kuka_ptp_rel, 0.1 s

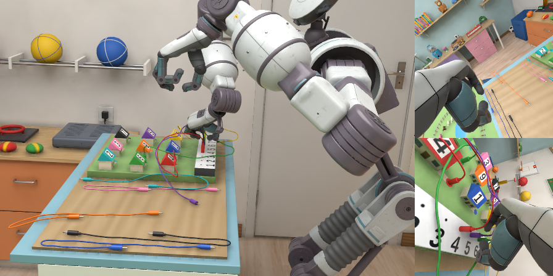R joints 139 22 -130 135 68 -106 113, 504 -167 106, -16 -62 -76, 97 -24 0, 12, tips 24 36 133, 26 82 135, 9 55 94. L joints 28 83 39 129 85 -92 34, 519 449 406, 0 0 -100, -100 1 0, 8, tips 24 -39 133, 26 -79 135, 9 -54 93. Torso joints 400. Base. Camera 320 1790 688, 9 -96 -28, -99 -10 5

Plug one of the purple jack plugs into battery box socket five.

R: PTP_REL {A1 1.06, A2 0.31, A3 0.81, A4 0.51, A5 0.64, A6 0.33, A7 -0.71}
R: GRIP(9.4)
R: SET_thumb({thumb_x 0.0, thumb_y 3.0, thumb_z 0.1})
R: SET_index({index_x -0.4, index_y -2.4, index_z -0.5})
R: SET_middle({middle_x -1.0, middle_y 0.0, middle_z -1.2})
L: PTP_REL {A1 0.04, A2 0.00, A3 0.06, A4 0.05, A5 0.04, A6 -0.07, A7 0.04}
